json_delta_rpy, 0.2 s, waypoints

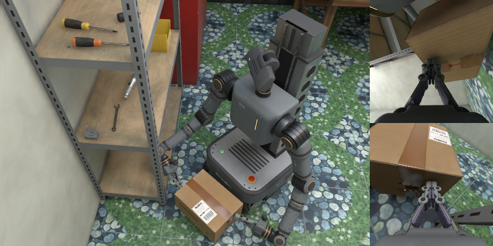R 446 -122 178, 5 88 -47, 97 7 23, 0. L 329 205 186, 39 -91 11, 34 3 -94, 0. Camera 940 591 1812, -38 -50 -78, -78 63 -2

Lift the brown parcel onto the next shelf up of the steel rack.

{"right": {"position": {"x": -2.6, "y": 10.1, "z": 29.1}, "rotation": {"roll": 1.0, "pitch": 0.2, "yaw": 0.7}, "grip": 0.01}, "left": {"position": {"x": 5.1, "y": -9.0, "z": 31.1}, "rotation": {"roll": -0.5, "pitch": -0.4, "yaw": 0.4}}}
